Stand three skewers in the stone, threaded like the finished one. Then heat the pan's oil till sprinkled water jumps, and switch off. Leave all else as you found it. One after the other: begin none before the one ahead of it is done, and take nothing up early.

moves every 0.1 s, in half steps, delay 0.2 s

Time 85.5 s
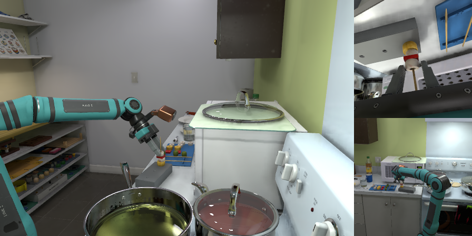C513 R483601507557579478535500594035

R492484501
R477476512500502500500
R458472528500506500500
R463482549500514500500
R492500567500526500500
R529520579500536500500
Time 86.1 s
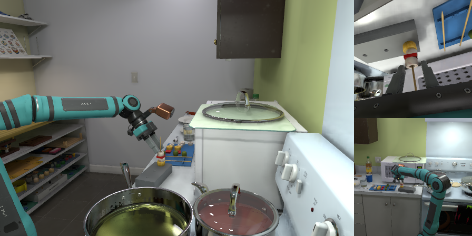C513 R480598509557579478536500593035

R547530586500542500500
R547530586500544500500
R546528585500542500500
R546528585500542500500
R546528585500542500500
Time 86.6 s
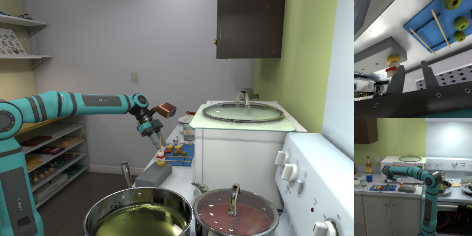C513 R485602528548579462562500579035

R545526581500540500500
R540524574500538500500
R533518560500530500500
R523512542500522500500
R512506523500512500500
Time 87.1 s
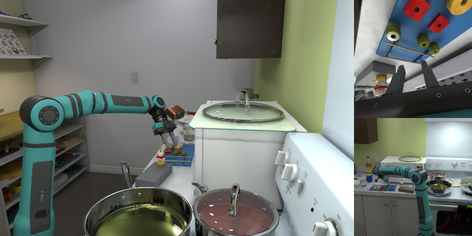C513 R495608546534579449583500556035

hold
hold
hold
hold
hold
hold
